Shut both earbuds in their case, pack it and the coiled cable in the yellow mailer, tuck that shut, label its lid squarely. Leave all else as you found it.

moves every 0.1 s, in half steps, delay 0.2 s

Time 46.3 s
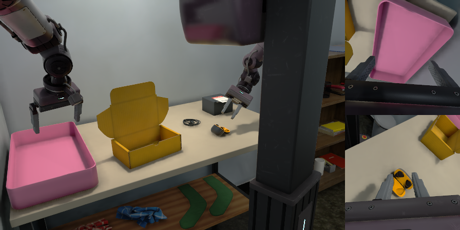C519 R558600533443563447418450529037e621488533 L414568442472591531427500432110e440478349

R497504497523478500540
R490506497540464500540
R489510493555450499540
R485510495561436497540
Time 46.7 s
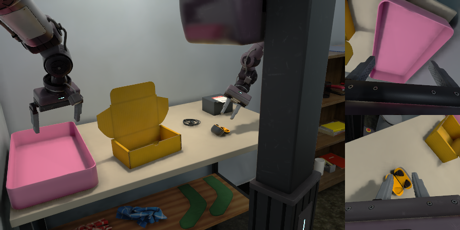C519 R558601533449569449416448513037e620487534 L414568442472591531427500432110e440478349

R486510497562426494536
R486510497558418489500
R486510497553414482500
R487508499545412479500e434516529
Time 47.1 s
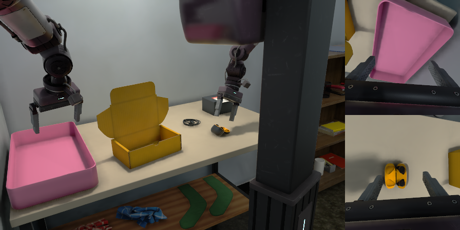C519 R554604532474590466425459449088e619484535 L414568442472591531427500432110e440478349

R487506500537410473500e416520531
R487504500531410467500e393526529
R487502499525410463500
R487500499515418460500
